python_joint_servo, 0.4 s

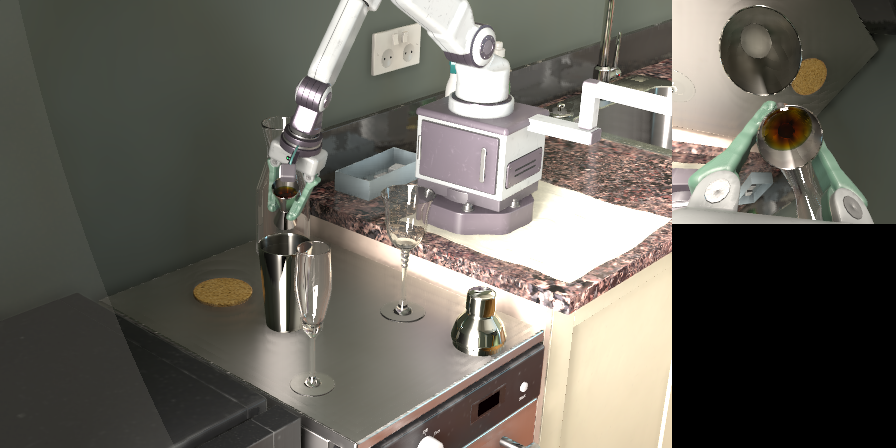R joints 4 50 93 -27 38 3, 458 -97 196, 0 -28 -96, 24 -93 27, 20. Camera 1738 1025 899, -72 -57 -40, -62 78 1
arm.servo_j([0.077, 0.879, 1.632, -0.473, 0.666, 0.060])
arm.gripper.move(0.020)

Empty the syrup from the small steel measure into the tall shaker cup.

arm.servo_j([0.004, 1.025, 1.429, -0.623, 0.954, 0.045])
arm.gripper.move(0.000)
